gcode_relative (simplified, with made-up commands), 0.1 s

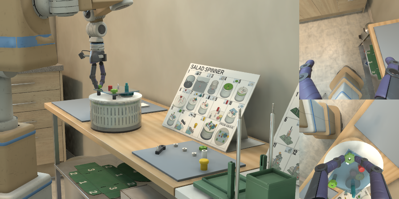R 418 -179 181, -2 -1 -100, 100 -1 -2, 20, tips 0 -17 146, 0 19 147. L 420 273 251, 34 30 -89, 67 -74 0, 126, tips 0 95 133, 0 -94 134. Base. Camera -1197 -1069 500, 91 37 -21, 37 -93 -1

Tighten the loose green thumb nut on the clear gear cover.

T1 G91 G1 X0.0 Y0.0 Z0.0 A0.0 B0.0 C0.0 S23.5
T1 M100 (thumb) 0.0 -2.3 0.0
T1 M100 (index) 0.0 2.4 0.1
